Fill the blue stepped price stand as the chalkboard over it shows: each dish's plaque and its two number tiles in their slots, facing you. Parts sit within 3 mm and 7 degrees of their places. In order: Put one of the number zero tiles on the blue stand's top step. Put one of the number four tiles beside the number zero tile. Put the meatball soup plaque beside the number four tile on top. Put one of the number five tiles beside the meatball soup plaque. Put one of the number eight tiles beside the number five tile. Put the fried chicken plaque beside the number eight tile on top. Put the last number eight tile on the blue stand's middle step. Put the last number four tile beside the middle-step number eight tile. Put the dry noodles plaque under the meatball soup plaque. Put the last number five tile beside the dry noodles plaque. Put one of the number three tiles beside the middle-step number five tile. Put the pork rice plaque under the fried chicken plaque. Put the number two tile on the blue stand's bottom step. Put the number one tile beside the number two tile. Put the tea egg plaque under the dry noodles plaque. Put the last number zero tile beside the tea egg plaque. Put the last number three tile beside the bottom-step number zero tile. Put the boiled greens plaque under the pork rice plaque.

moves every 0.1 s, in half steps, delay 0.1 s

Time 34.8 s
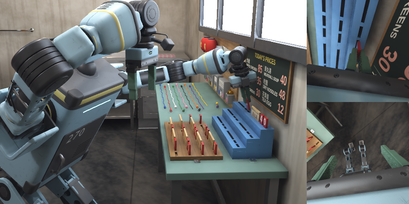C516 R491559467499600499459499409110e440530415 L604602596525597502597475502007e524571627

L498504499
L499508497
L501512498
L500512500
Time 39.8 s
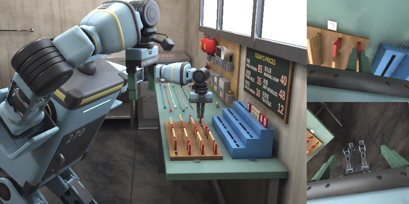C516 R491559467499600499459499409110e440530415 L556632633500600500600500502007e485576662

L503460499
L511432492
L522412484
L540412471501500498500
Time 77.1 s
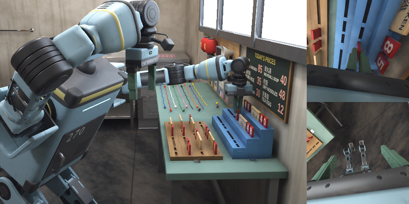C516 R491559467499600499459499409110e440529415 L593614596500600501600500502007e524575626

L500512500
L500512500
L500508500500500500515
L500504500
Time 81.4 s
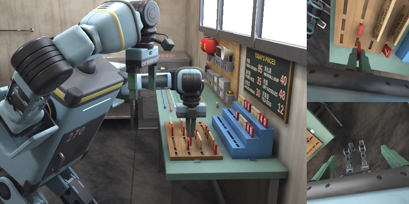C516 R491559467499600499459499409110e440529415 L534618542500600501600500502007e528578618

L543422556e481454537
Re498498499 L555442568e476464544
L563468579e469476552
L567486584e471492548
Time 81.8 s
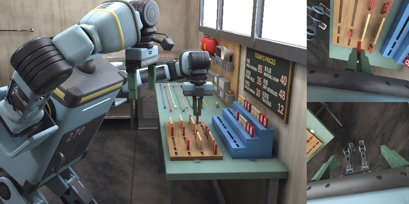C516 R491559467499600499459499409110e440529415 L544600556500600501600500502007e523567628

L567502584e474506543
L569512585
L571518585
L569524585
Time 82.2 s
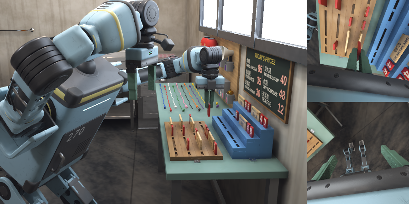C516 R491559467499600499459499409110e440529415 L559601574500600501600500502007e518569635

L567524584
L570524583
L572524579e502502501
L574526576e505498494
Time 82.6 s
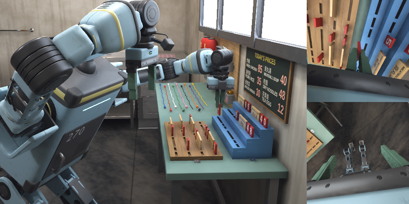C516 R491559467499600499459499409110e440529415 L572605590499600501600501502007e516571638

L575524565
L569522549
L555518528
L539510507
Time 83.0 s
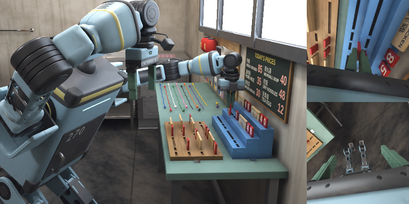C516 R491559467499600499459499409110e440529415 L589611605499600501600501502007e520571632

L520504497
hold
L500500500
hold
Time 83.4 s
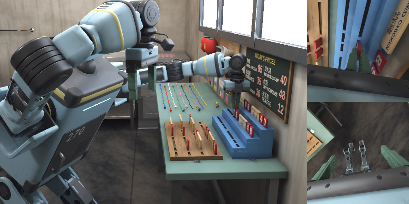C516 R491559467499600499459499409110e440529415 L593612605500600501600500502007e522571630

L500502500
L501506498
L501508498
L500510500
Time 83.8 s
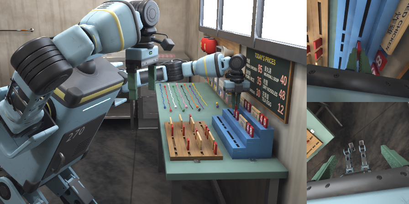C516 R491559467499600499459499409110e440529415 L593612605500600501600500502007e522571630

L500512500
L500512500
L500512500
L500512500
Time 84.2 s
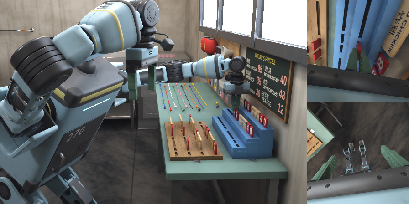C516 R491559467499600499459499409110e440529415 L593615605500600501600500502007e522572631

L500510500500500500515
L500508500
hold
hold
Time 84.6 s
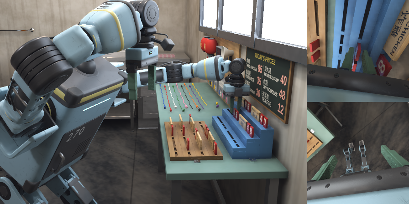C516 R491559467499600499459499409110e440529415 L593617605500600501600500502022e521573631

hold
hold
L500482500
L497460496
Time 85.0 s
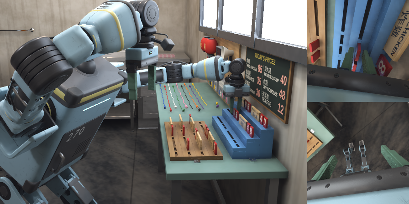C516 R491559467499600499459499409110e440529415 L593617605500600501600500502022e521573631

L480442481
L463438463
L444460447e486488522
L430490435e483496525
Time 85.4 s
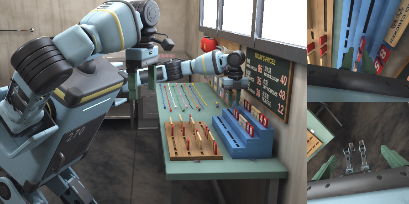C516 R491559467499600499459499409110e440529415 L588605600500600501600500502022e520569633

L423512432e483506525
L423524432e489508517
L425532431
L425534431
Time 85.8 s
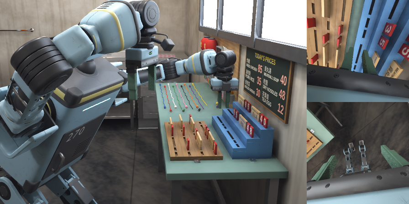C516 R491559467499600499459499409110e440529415 L571608585501600501600499502022e517571637

L426538433
L430542435
L432550436
L436556441
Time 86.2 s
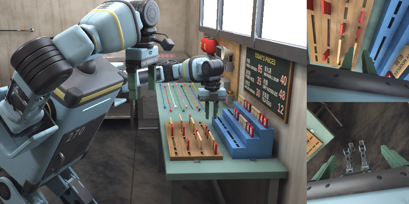C516 R491559467499600499459499409110e440529415 L555616571501600501600499502022e518574636

L448564451
L464566466e507516490
L481554484e504512493
L496534495e501508498
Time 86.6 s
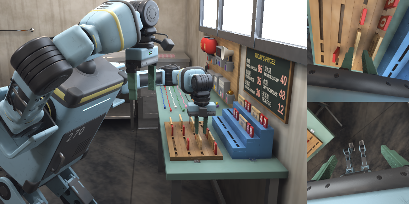C516 R491559467499600499459499409110e440529415 L545629562500600501600500502022e519578634

L500518500
hold
hold
hold
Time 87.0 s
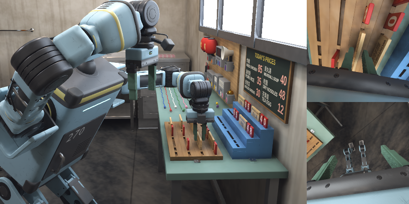C516 R491559467499600499459499409110e440529415 L545633562500600501600500502022e519578634

L500500500500500500478
hold
hold
hold
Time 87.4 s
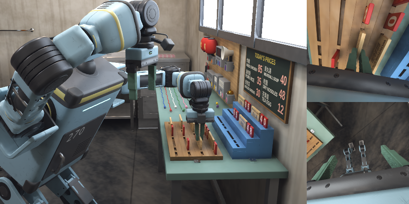C516 R491559467499600499459499409110e440529415 L545633562500600501600500502008e519578634

L500496500
L500478500
L502456501
L505428507
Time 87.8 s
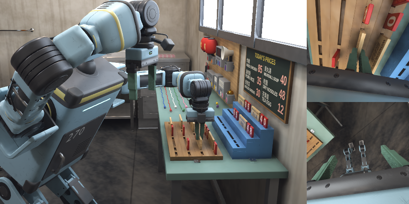C516 R491559467499600499459499409110e440529415 L545629562500600501600500502007e519577634

L510406516
L521402533
L532414552
L542434568e481480524
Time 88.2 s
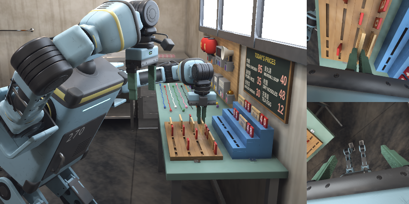C516 R491559467499600499459499409110e440529415 L549610567500600501600500502007e518571636

L549454581e478486525
L554472588e475494528
L558488594e477496524
L559498595
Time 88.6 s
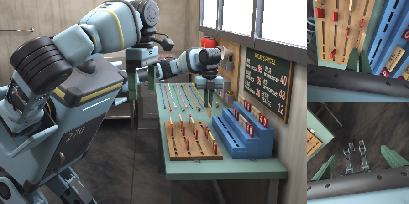C516 R491559467499600499459499409110e440529415 L560601585500600501600500502007e513569642

L558504593
L560508593
L562512590
L564516586
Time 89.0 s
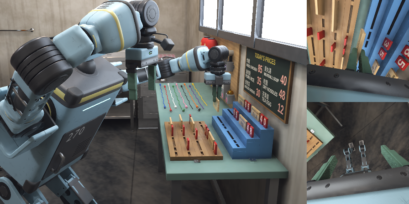C516 R491559467499600499459499409110e440529415 L573602605499600501600501502007e511570644

L566520583
L568528570
L565534553
L551532528
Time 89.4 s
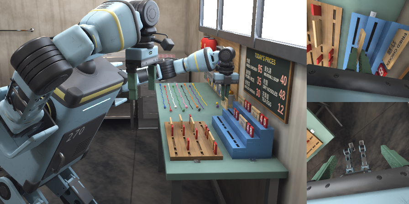C516 R491559467499600499459499409110e440529415 L587607622499600500600501502007e516571639

L531524509e517498480
L515514501e507496490
hold
hold
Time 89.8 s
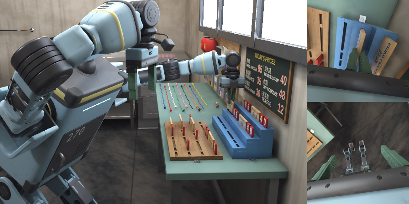C516 R491559467499600499459499409110e440529415 L592611624500600501600500502007e518571636

hold
hold
L501506498
L501510498
L501512498
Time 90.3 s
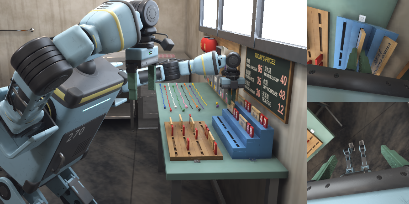C516 R491559467499600499459499409110e440529415 L593613624500600501600500502007e518571636

L500510500
L500510500
L500512500
L500512500
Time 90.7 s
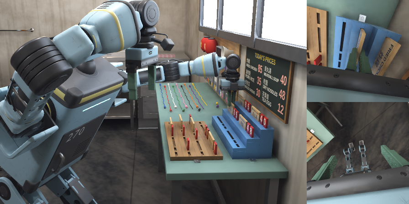C516 R491559467499600499459499409110e440529415 L593615624500600501600500502007e518572636

L500512500
L500510500500500500515
hold
hold
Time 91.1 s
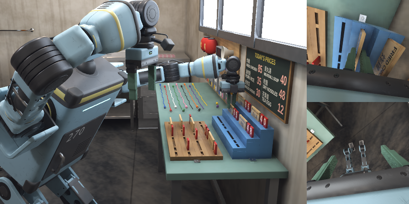C516 R491559467499600499459499409110e440529415 L593617624500600501600500502022e518573636

hold
hold
hold
hold
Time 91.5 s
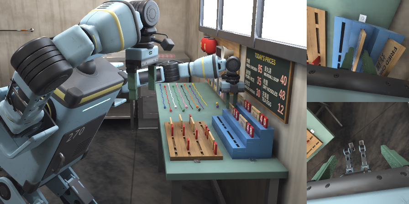C516 R491559467499600499459499409110e440529415 L593617624500600501600500502022e518573636

hold
hold
hold
hold
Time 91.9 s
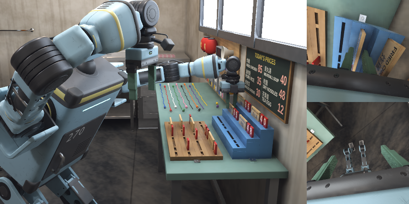C516 R491559467499600499459499409110e440529415 L593617624500600501600500502022e518573637

hold
hold
L500482500
L496462500
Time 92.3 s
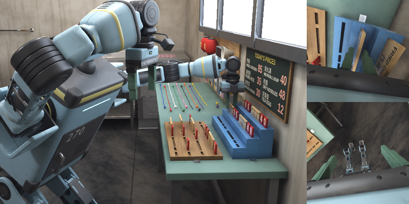C516 R491559467499600499459499409110e440529415 L593615624500600501600500502022e518572636

L479442503
L456438507
L428462513
L409496516
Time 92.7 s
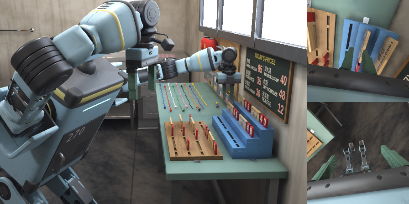C516 R491559467499600499459499409110e440529415 L584604625500600501600500502022e512571643

L403522518
L403536518
L404544516
L407548515
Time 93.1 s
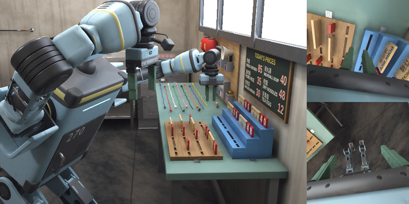C516 R491559467499600499459499409110e440529415 L563611629501600502600499502022e494574658

L414556515
L421564514e424508535
L439570509e441508524
L459570506e459506515
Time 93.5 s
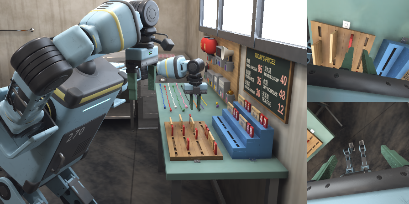C516 R491559467499600499459499409110e440529415 L546624632500600501600500502022e477576665

L480554503
L494536504
L499518502
hold
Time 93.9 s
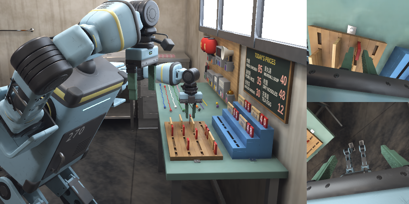C516 R491559467499600499459499409110e440529415 L544633633500600501600500502022e474576666

hold
hold
L500498500500500500478
hold
hold
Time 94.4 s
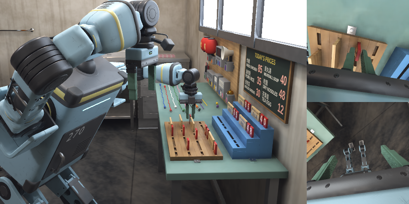C516 R491559467499600499459499409110e440529415 L544632633500600501600500502010e474576666

hold
L501490498
L501472498
L502444496
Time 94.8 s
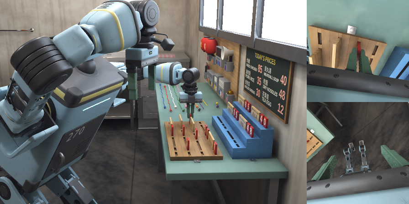C516 R491559467499600499459499409110e440529415 L544630633500600501600500502007e475576666

L505418491
L509406478
L515408461
L525422441
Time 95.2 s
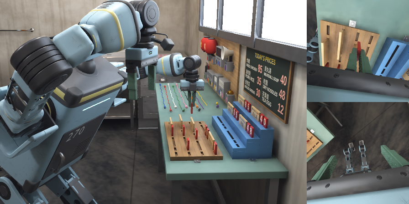C516 R491559467499600499459499409110e440529415 L546611628500600501600500502007e481574664

L533442422
L538464412
L539482405
L540498404
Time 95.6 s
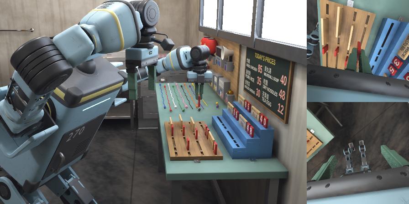C516 R491559467499600499459499409110e440529415 L553602610500600501600500502007e498573655

Re500502500 L541510402e570490446
L543518403e565490443
L542522405e562494440
L540526404
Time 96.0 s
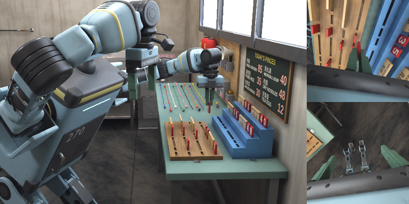C516 R491559467499600499459499409110e440529415 L562605589500600501600500502007e512571642

L539528405
L539530405
L541530406
L541530406
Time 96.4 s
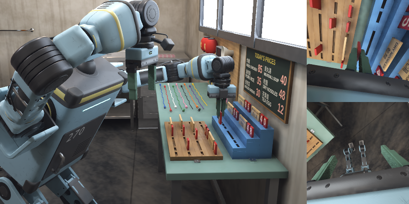C516 R491559467499600499459499409110e440529415 L571611568500600501600500502007e524572626

L539528405e537502418
L536530411e535500414
L535528417
L527526438
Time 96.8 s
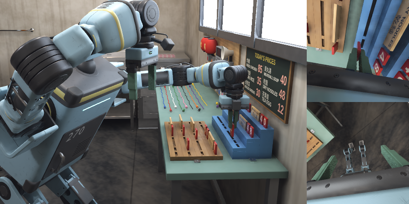C516 R491559467499600499459499409110e440529415 L579618549499600501600501502007e532573608

L517520462
L508516484
hold
hold
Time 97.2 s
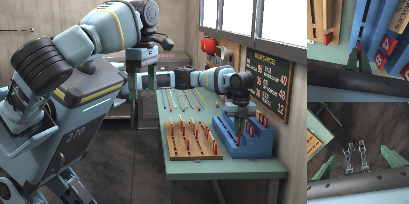C516 R491559467499600499459499409110e440529415 L581621543500600501600500502007e533574602

hold
L500502500
L499508502
L499512502
L500512500
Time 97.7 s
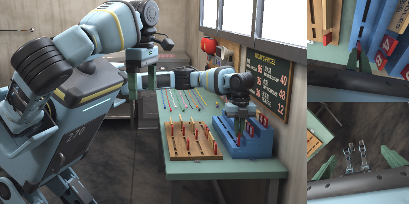C516 R491559467499600499459499409110e440529415 L581622543500600501600500502007e533575603

L500510500
L500510500
L500512500
L500512500
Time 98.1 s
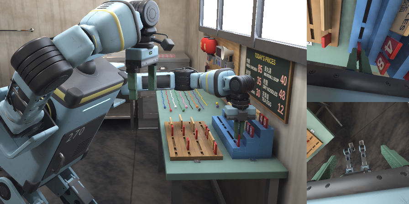C516 R491559467499600499459499409110e440529415 L581625543500600501600500502007e533576603

L500510500500500500515
hold
hold
hold
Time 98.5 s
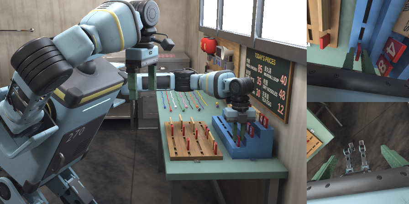C516 R491559467499600499459499409110e440529415 L581626543500600501600500502022e533577603

hold
hold
hold
hold
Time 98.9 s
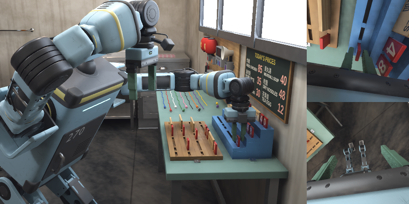C516 R491559467499600499459499409110e440529415 L581626543500600501600500502022e533577603

hold
hold
hold
hold
